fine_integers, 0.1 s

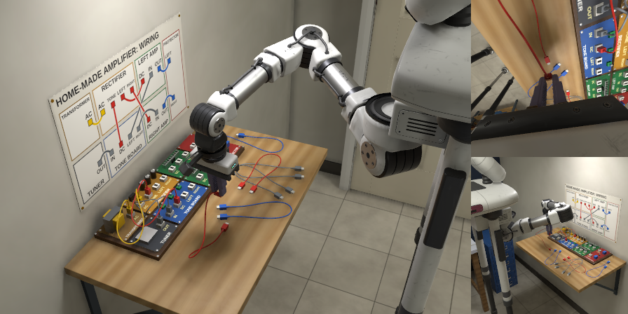R 625 89 146, -1 -12 -99, 99 -12 1, 13. Base. Camera 150 935 959, 36 -72 -59, -90 -43 -3
62457,8867,14626,22839,20287,-1307,1269,0,0,0

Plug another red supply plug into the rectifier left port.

66336,6606,16828,23690,21599,1180,0,2,-1,0
